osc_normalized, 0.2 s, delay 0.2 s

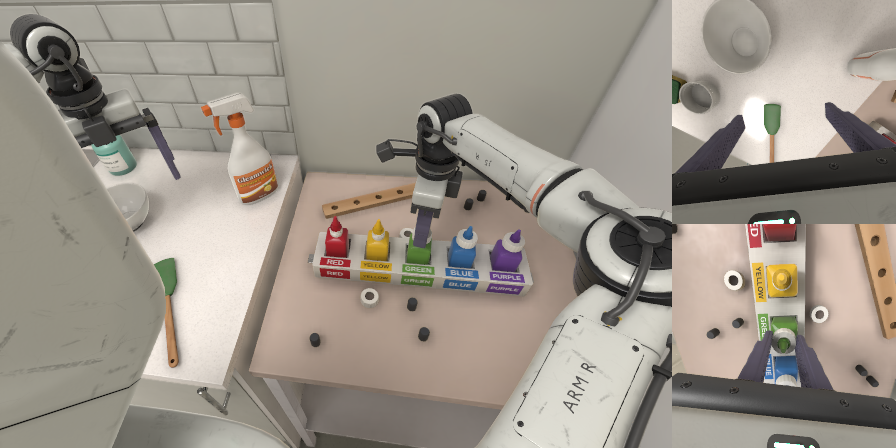R 563 -278 978, 0 0 -100, 98 -21 0, 36. L 537 261 1098, 0 0 -100, 64 -77 0, 128. Base. Camera 98 -192 1538, 64 12 -76, 12 -99 -6

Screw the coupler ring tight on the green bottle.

[0.000, 0.000, -0.002, -0.001, 0.000, -0.207, 0.26, 0.000, 0.000, 0.000, 0.000, 0.000, 0.000, -1.00, 0.000, 0.000, 0.000]
